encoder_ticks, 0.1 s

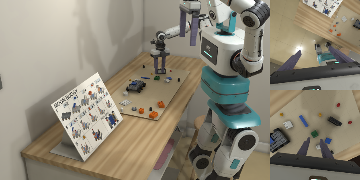R joints 77 111 -95 108 -91 72 -110, 242 -575 75, 0 0 -100, -96 -29 0, 44. L joints 162 29 -118 84 149 -110 50, 329 174 530, 0 0 -100, 0 -100 0, 128. Torso joints 382. Base. Camera 818 1492 923, -17 -89 -42, -98 19 0
2919,3314,969,3274,1017,2865,792,44,3892,2382,704,3009,3738,794,2617,128,382,0,0,2048

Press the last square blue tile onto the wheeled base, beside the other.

2897,3400,950,3303,1027,2834,833,44,3892,2382,704,3009,3737,794,2616,128,382,0,0,2048
